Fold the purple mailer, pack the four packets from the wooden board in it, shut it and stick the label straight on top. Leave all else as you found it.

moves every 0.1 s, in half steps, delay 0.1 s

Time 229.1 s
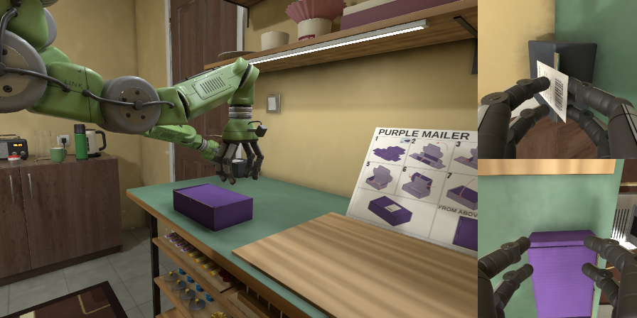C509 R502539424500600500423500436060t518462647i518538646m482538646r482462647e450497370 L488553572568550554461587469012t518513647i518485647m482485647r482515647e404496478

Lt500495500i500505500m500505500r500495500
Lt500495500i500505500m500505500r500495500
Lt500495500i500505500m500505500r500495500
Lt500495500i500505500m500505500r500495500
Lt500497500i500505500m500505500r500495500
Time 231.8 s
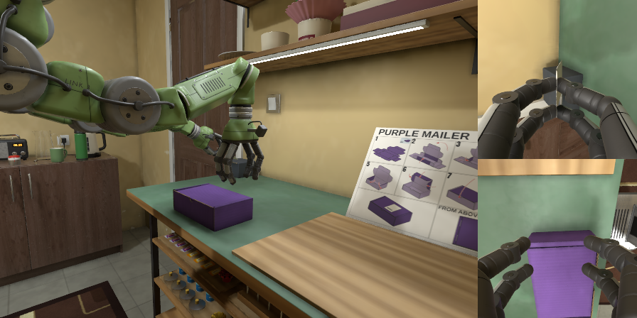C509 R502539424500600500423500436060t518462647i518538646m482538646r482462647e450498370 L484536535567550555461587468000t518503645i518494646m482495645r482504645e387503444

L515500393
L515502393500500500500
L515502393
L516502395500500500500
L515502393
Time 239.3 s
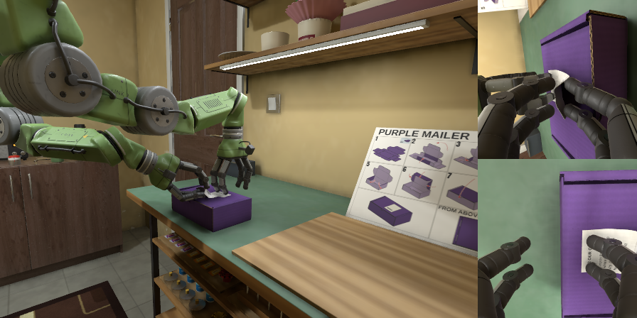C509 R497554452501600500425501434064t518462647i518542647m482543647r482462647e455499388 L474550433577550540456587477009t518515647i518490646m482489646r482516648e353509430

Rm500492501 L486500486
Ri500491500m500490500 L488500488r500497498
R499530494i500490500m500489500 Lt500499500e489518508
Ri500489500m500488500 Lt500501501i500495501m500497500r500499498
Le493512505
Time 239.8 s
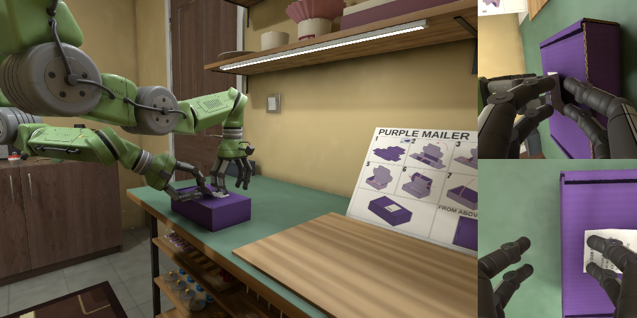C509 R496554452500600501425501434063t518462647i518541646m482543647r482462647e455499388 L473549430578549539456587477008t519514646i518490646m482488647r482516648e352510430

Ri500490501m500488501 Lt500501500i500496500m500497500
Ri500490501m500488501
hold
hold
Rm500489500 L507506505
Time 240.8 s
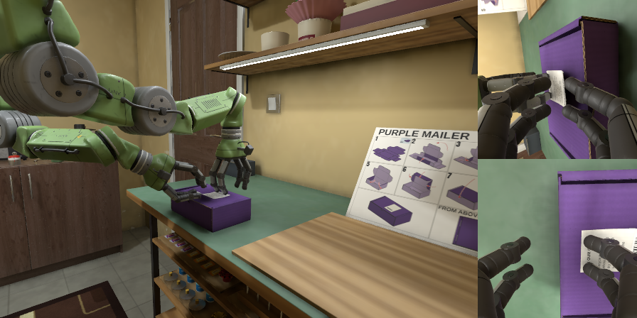C509 R496554452501600501425501434060t518462647i518538647m482539647r482462647e454500387 L472549431577550540456587477014t519515647i518485646m482485647r482514646e352511430

Rm500487500
Lr500502501
L504506501
Ri500492500 L502506500
L499506496r500502501
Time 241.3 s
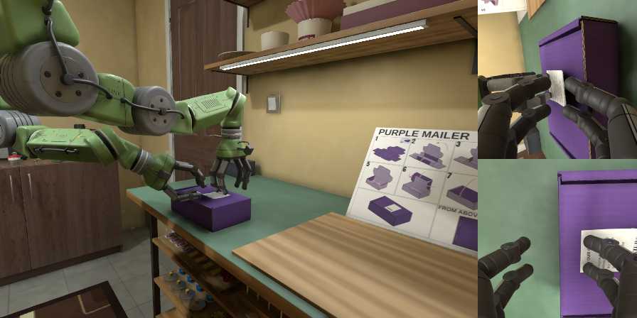C509 R496554452501600501425501434060t518462647i518538647m482539647r482462647e454500387 L472549430577550540455587477014t519515647i518485646m482485647r482515646e352511430

L497506494r500500501
Rm500486499e492512489 L495506495r500499500e493506505
L493504493
L493504491
Ri500493501 L493504491
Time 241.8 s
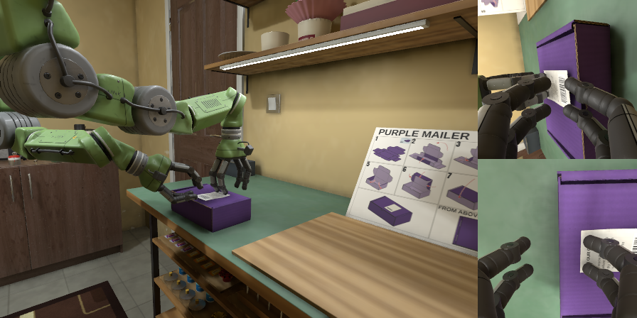C509 R496554452501600501425501434060t518462647i518538646m482536646r482462647e454500387 L469549428577550540456587477014t519515647i518485646m482485647r482515647e351512432

L495506493
Rm500494501 L500506498500500500500
Rm500495501
Rm500496501
Rm500497501
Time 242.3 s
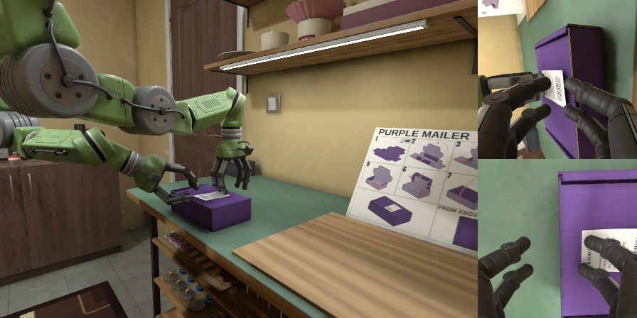C509 R496554452501600501425501434061t518462647i518539646m482533646r482462647e454500387 L468550427577550540456587477014t519515647i518485646m482485647r482515647e350512433

Rm500499501
Ri500491501m500500501
Rm500501501 L502504502
hold
Rm500502502
Rm500503502
Ri500490501m500504502
R504522497m500505502 L499496496500496500500
R502504498m500506502 L484480488500486500500
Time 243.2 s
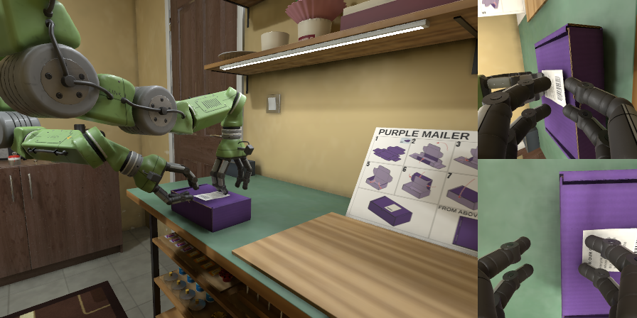C509 R496554452501600501425501434061t518462647i518539647m482533647r482462647e454499387 L467549426577550541456587477014t519515647i518485646m482485647r482515647e350512433

R497490490i500489500m500507501 L469472492498480502500
R481484478505498495500i500494499m500506500 L452476521495482507500
R467488468505498495500i500505499m500501499 L442482548495486509500
R465500468505498495500i500508500m500499499 L436488559495488509500
R475514477503500495500i500507500 L438490563493488509500
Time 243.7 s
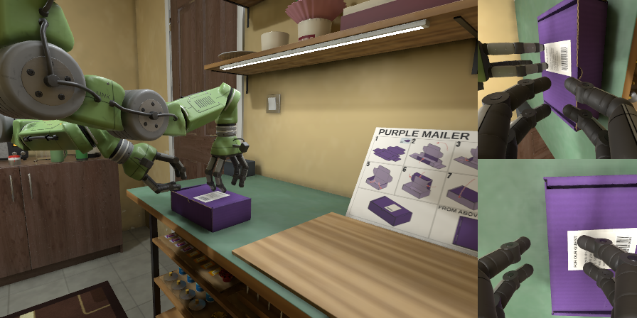C509 R491551447504600504425506434056t518462647i518534647m482539647r482462647e448502379 L454543435567556549455583467014t519515647i518485646m482485647r482515647e343507437

R486528490 L442492565493488509500
R498530498 L445492566495490509500
R502522500i500501500 L445494566495490509500
R500514498m500499500 L453496555495490509500
R500498498 L476498530
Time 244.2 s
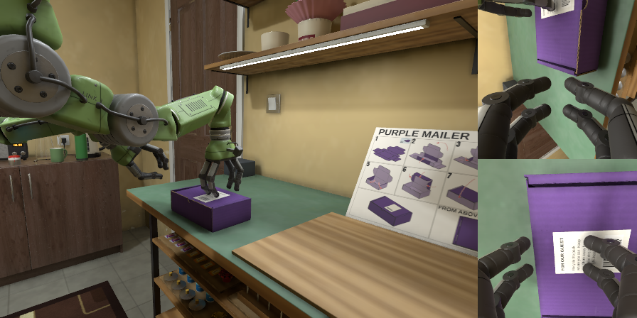C509 R489554445505600504425506434059t518462647i518537646m482538646r482462647e447504378 L439540451558564550452577458014t519515647i518485646m482485647r482515647e327508432

R497486494m500499501 L495502509
R486482484
R474492475
R472504474
R479516481
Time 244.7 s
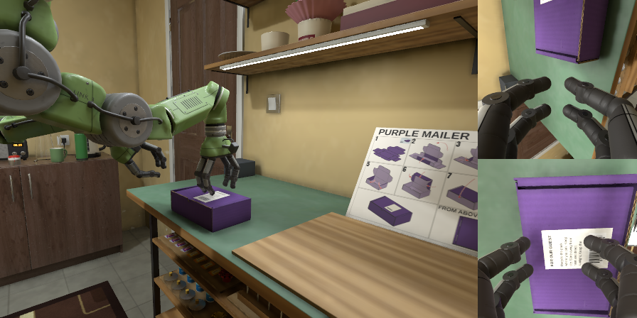C509 R485551441506600505425507434060t518462647i518538647m482537647r482462647e443504373 L438540453557564551452577457014t519515647i518485646m482485647r482515647e326508431

R488528489m500501500
R497530496
R500520498
hold
hold
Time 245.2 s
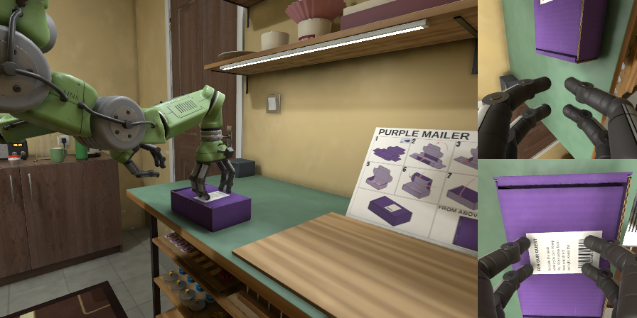C509 R484554440505600504425507434060t518462647i518538646m482537646r482462647e443505372 L438540453557564551452577458014t519515647i518485646m482485647r482515647e326508431

hold
hold
Rm500502501
Ri500501502 L500500500
hold
Rm500503502 L500502500
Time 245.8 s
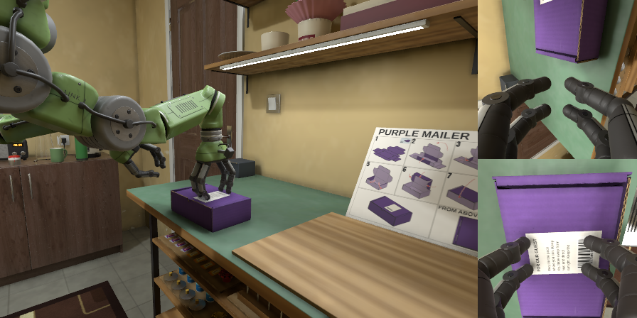C509 R484554440505600504425506434060t518462647i518538646m482537646r482462647e443505372 L437540453557564551452577457014t519515647i518485646m482485647r482515647e326508431

hold
hold
R501492494m500503501
R506466485502500498500
R521446459505500495500m500501500
R531446429507500493500i500499499m500499499
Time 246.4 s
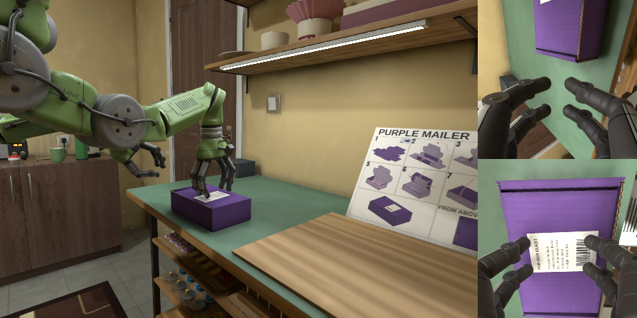C509 R485549438505600505425507434061t518462647i518539648m482540647r482462647e442503369 L438540453557564551452577457014t519515647i518485646m482485647r482515647e326508431

R535450416507500493500
R536450412505500493500
R539452414503500494500e489498465 Le504498499
R538458422503500494500e492500475
R524476452
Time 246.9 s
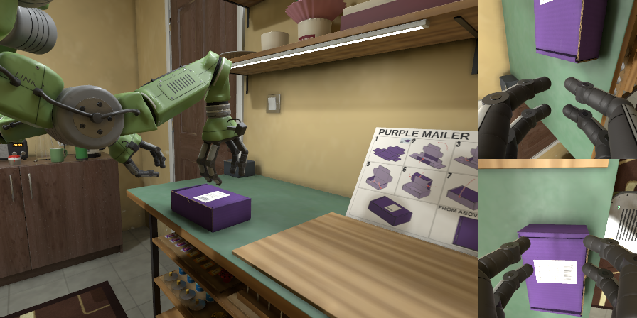C509 R495534415512599511426517435060t518462647i518538647m482538647r482462647e438503357 L438540452557564551452577457014t519515647i518485646m482485647r482515647e326508431

R508494483
R502502498
hold
hold
hold
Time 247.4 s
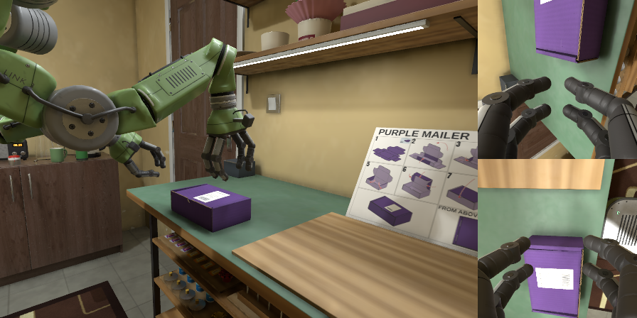C509 R497532412513599511426517435060t518462647i518538647m482538647r482462647e438503356 L438540453557564551452577457014t519515647i518485646m482485647r482515647e326508431

hold
hold
hold
hold
hold
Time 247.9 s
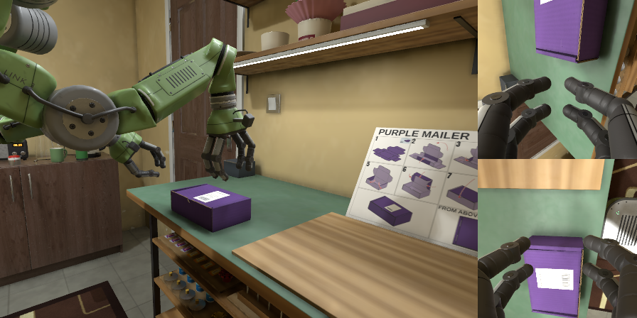C509 R497532412513599511426517435060t518462647i518538647m482538647r482462647e438503356 L438540453557564551452577457014t519515647i518485646m482485647r482515647e326508431

hold
hold
hold
hold
hold
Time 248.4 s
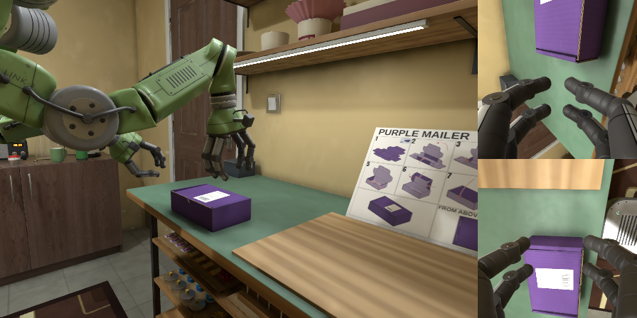C509 R497532412513599511426517435060t518462647i518538647m482538647r482462647e438503356 L438540453557564551452577457014t519515647i518485646m482485647r482515647e326508431

done
